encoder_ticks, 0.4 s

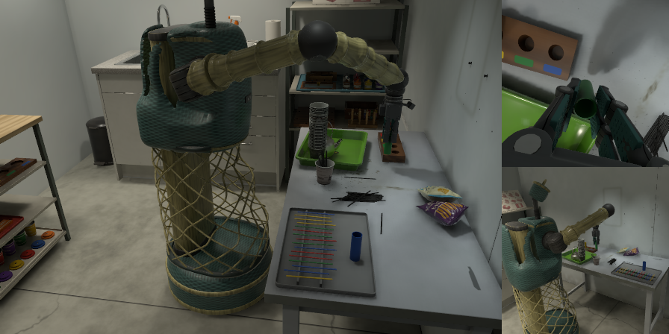R joints 112 11 57 89 -66 -64 54, 764 102 135, 0 0 -100, 22 -98 0, 26. Torso joints 592. Base. Camera 874 -1502 778, -37 82 -45, 92 39 -4
3320,2168,2700,3061,1300,1322,2662,26,592,0,0,2048

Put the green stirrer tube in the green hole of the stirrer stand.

3289,2059,2727,2947,1323,1299,2670,25,592,0,0,2048
